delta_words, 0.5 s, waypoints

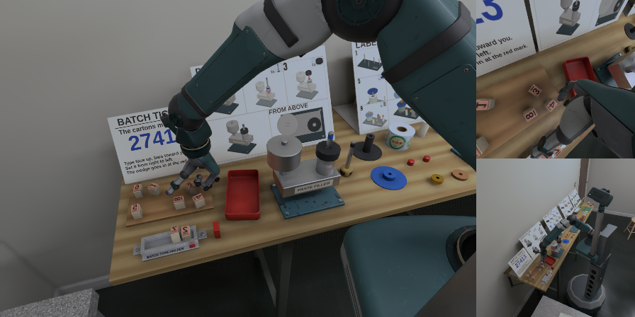R -155 507 458, -52 80 -31, 69 60 41, 57, tips 16 -12 123, 23 79 99, 6 40 64. Camera 576, -5 66 75, 100 7 0

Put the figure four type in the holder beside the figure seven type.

R left 1 down 37 near 1 open 1t500500500i500499500m500500500
